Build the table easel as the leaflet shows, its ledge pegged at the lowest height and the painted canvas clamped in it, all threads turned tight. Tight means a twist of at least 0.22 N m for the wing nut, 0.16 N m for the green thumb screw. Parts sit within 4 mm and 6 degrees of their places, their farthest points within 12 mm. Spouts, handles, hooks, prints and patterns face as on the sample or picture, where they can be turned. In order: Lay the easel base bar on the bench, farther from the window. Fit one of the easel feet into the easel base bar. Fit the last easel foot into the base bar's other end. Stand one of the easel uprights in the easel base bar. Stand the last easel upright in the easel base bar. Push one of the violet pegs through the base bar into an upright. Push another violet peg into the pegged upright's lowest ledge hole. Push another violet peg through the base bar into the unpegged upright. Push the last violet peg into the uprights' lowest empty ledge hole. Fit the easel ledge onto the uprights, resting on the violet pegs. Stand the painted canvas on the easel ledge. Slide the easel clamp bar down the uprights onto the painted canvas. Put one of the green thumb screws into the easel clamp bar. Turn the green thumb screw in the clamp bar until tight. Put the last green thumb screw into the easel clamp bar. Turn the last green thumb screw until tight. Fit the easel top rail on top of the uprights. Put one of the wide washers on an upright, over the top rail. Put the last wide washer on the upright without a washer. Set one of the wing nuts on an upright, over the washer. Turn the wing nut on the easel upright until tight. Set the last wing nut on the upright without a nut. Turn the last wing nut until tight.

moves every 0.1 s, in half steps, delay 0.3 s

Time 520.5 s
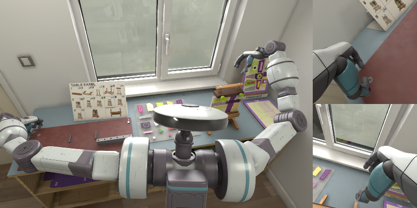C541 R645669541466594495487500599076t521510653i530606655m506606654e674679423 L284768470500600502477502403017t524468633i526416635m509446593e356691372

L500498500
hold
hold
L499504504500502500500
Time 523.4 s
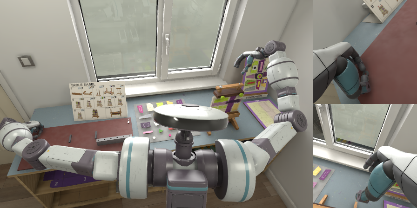C541 R645670541466594495487500599076t521510653i530606655m506606654e674679423 L283777470500600500475500403005t524462634i527427635m509446591e359700379

L500504500
Lm500500498
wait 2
L500496500
L500488500
L498482499
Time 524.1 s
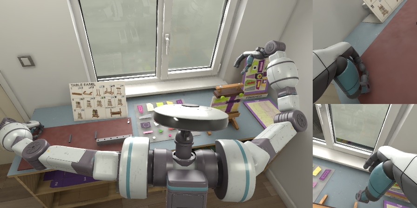C541 R645670541466594495487500599076t521510653i530606655m506606654e674679423 L283777470500600500475500403005t524462634i527427635m509446585e359700379

L500478500
L500480500
L500482500502500499500
hold
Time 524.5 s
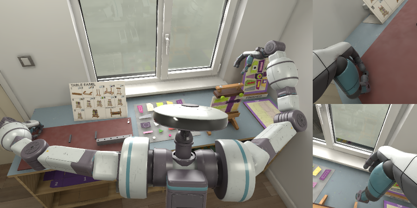C541 R645670541466594495487500599076t521510653i530606655m506606654e674679423 L283776470500600500475500403005t524461634i527427636m509446585e358698378

L500496500
hold
hold
L500480500
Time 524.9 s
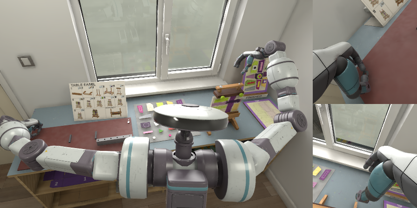C541 R645670541466594495487500599076t521510653i530606655m506606654e674679423 L283772470500600501475501403005t524461634i527427636m509446585e358697377

L499460502
L500448500
L502456499
L501472498
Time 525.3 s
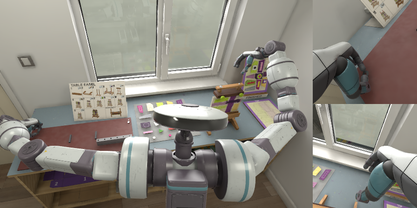C541 R645670541466594495487500599076t521510653i530606655m506606654e674679423 L283770470500600501475501403005t524461634i527427636m509446585e357696376

hold
hold
hold
hold
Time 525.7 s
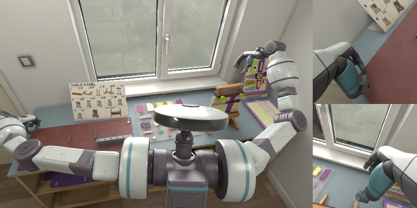C541 R645670541466594495487500599076t521510653i530606655m506606654e674679423 L283762470500600501475501403005t524461634i527427636m509446585e356692373

L500498500 B499497500
B497493500
B495488500
L502496499 B493483500
